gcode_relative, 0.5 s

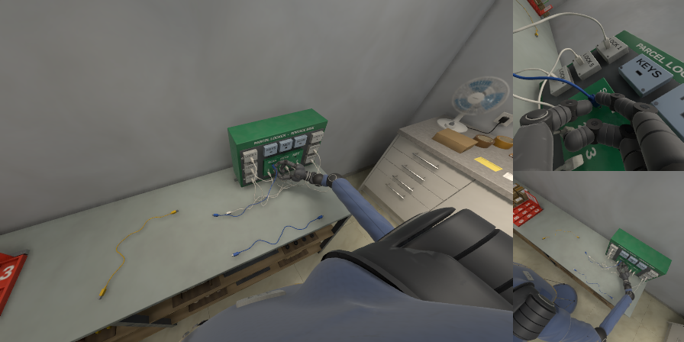R 759 -450 169, 70 71 9, 35 -45 82, 0, tips 0 -22 168, 15 4 173, -15 -25 119. Base. Head -24 47. Camera 128 -41 926, 62 -27 -73, -40 -92 0

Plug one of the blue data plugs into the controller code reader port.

G91 G1 X6.4 Y-0.2 Z0.5
